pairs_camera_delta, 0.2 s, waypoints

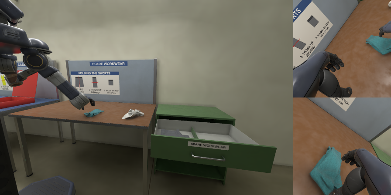R -594 92 1103, 6 94 32, 44 -32 84, 89, tips 15 -5 124, 21 99 125, 4 99 126, -12 99 121, -28 97 106. L -857 -107 1110, -2 98 18, -60 14 -79, 58, tips 15 -10 124, 21 -83 125, 4 -83 125, -13 -83 122, -28 -86 110. Base. Camera 1199, 1 -98 -18

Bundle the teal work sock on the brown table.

R: position x=+14 y=-14 z=+28 rotation rx=-4.4 ry=-0.5 rz=+2.5 grip=-1 thumb thumb_x=+0 thumb_y=-1 thumb_z=+0 index index_x=+0 index_y=+0 index_z=+0 middle middle_x=+0 middle_y=+0 middle_z=+0 ring ring_x=+0 ring_y=+0 ring_z=+0 little little_x=+0 little_y=+2 little_z=-1 | L: position x=+0 y=+0 z=+0 grip=+1 thumb thumb_x=+0 thumb_y=+0 thumb_z=+0 index index_x=+0 index_y=-1 index_z=+0 middle middle_x=+0 middle_y=+0 middle_z=+0 ring ring_x=+1 ring_y=+0 ring_z=+0 little little_x=+0 little_y=+0 little_z=+0 | base forward=+0 left=+0 turn_left=+0.0
